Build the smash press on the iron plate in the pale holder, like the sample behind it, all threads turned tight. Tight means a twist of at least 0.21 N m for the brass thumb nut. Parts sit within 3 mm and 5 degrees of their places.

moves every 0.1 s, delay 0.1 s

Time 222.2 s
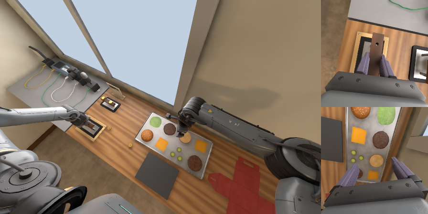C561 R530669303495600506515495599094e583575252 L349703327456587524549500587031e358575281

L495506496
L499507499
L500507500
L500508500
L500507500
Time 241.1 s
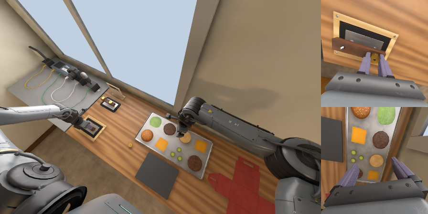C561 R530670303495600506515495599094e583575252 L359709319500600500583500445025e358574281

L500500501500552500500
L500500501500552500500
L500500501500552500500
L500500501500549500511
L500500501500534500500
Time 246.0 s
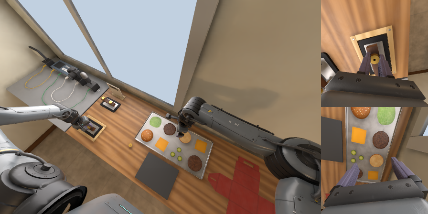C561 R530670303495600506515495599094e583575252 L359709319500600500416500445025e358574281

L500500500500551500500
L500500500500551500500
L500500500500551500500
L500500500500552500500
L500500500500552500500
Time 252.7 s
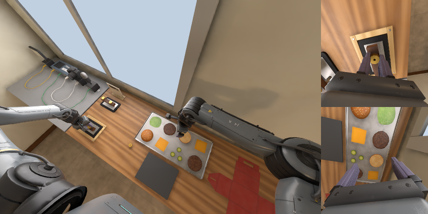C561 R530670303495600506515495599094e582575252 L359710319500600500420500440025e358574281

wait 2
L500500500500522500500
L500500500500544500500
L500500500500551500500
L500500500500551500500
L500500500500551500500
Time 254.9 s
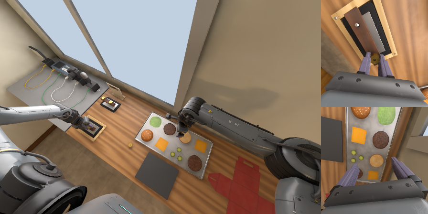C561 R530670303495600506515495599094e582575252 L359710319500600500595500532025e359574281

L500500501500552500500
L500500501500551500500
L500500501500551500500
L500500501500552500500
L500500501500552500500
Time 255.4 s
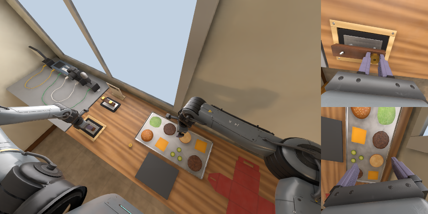C561 R530670303495600506515495599094e583575252 L359710319500600500573500432025e359575281

L500500501500551500500
L500500501500551500500
L500500501500549500511
L500500500500534500500
L500500500500517500500
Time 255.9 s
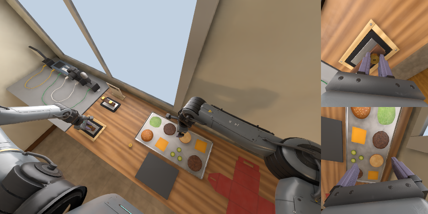C561 R530670303495600506515495599094e582575252 L359710319500600500490500401025e359575281

L500500500500507500500
hold
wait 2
L500500500
hold
hold
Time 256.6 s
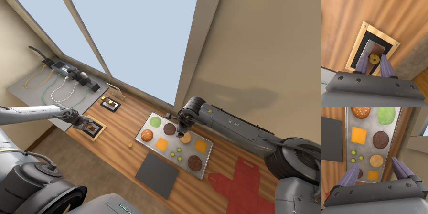C561 R530670303495600506515495599094e583575252 L359710319500600500480500402036e359575281

L500500500500478500500
L500500500500456500500
L500500500500449500500
L500500500500448500500
L500500500500448500500
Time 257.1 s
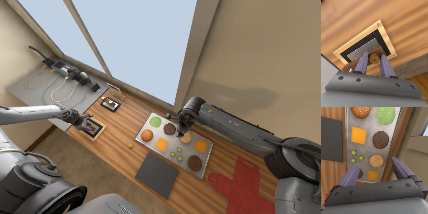C561 R530670303495600506515495599094e583575252 L359710319500600500550500413036e359575281

L500500500500448500500
L500500500500448500500
L500500500500448500500
L500500500500448500500
L500500500500448500500
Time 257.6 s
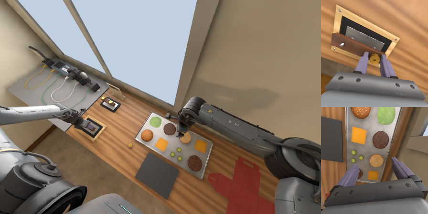C561 R530670303495600506515495599094e583575252 L359710319500600500599500484036e359575281

L500500500500448500500
L500500500500449500500
L500500500500449500500
L500500500500448500500
L500500500500448500500
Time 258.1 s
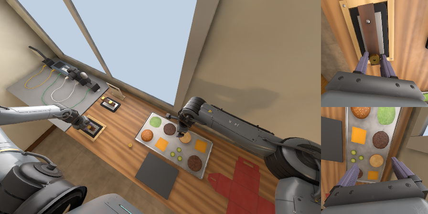C561 R530670303495600506515495599094e583575252 L359710319500600500561500579036e359575281

L500500500500448500500
L500500500499448500500
L500500500499448500500
L500500500500448500500
L500500500500448500500
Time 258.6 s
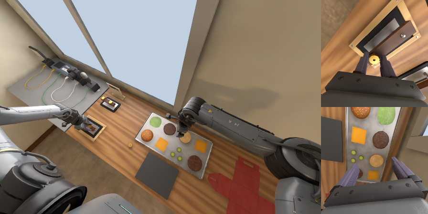C561 R530669303495600506515495599094e582575252 L359710319500600500476500597036e359575281

L500499500500448500500
L500500500500449500500
L500500500500449500500
L500500500500451500464
L500500500500467500500
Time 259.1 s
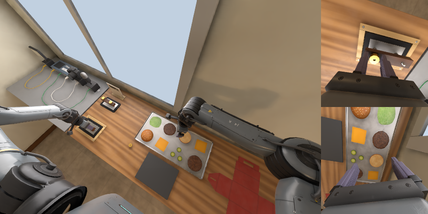C561 R530670303495600506515495599094e582575252 L359710319500600500404500527036e359574281

L500500500500485500500
L500500500500495500500
hold
hold
L500500500
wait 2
L500500500500521500500
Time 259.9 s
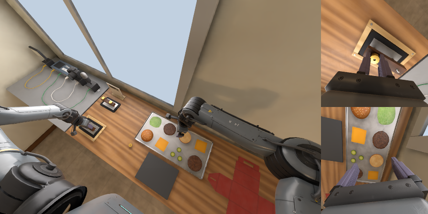C561 R530670303495600506515495599094e583575252 L359710319500600500401500513025e359574281

L500500500500542500500
L500500500500549500500
L500500500500549500500
L500500500500549500500
L500500500500549500500
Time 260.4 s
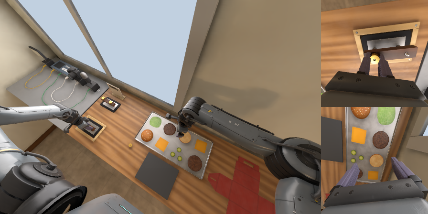C561 R530670303495600506515495599094e582575252 L359710319500600500446500584025e359575281

L500500500500550500500
L499500500500550500500
L499500500500549500500
L499500500500549500500
L500500501500550500500
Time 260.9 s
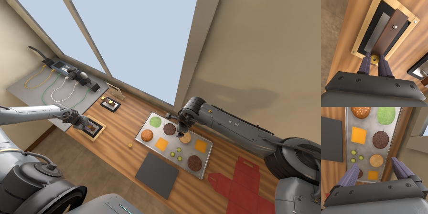C561 R530670303495600506515495599094e582575252 L359710319500600500536500593025e359575281

L500500501500550500500
L500500501500550500500
L500500501500550500500
L500500501500549500500
L500500501500549500500
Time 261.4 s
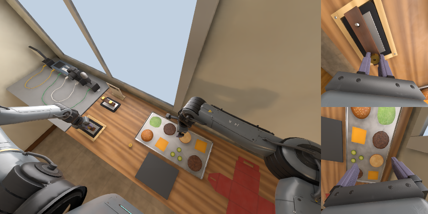C561 R530670303495600506515495599094e583575252 L359710319500600500597500525025e359575281

L500500501500550500500
L500500501500550500500
L500500501500549500500
L500500501500548500500
L500500501500542500500
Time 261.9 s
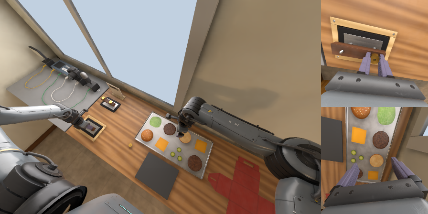C561 R530670303495600506515495599094e583575252 L359710319500600500578500437025e359575281

L500500501500535500500
L500500501500527500500
L500500501500521500500
L500500501500516500500
L500500501500511500500
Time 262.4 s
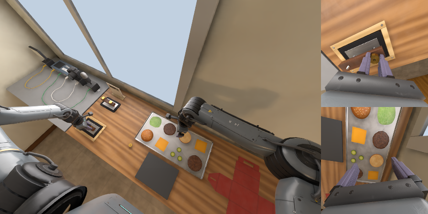C561 R530670303495600506515495599094e583575252 L359710319500600500540500409025e359575281

L500500500500506500500
hold
hold
L500500501500510500500
L500500501500518500500
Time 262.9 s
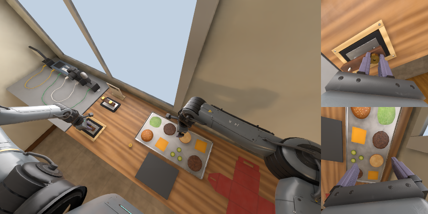C561 R530670303495600506515495599094e583575252 L359710319499600500531500405025e359575281

L500500500500516499500
L500500500500510499500
L500500500500506500500
hold
hold
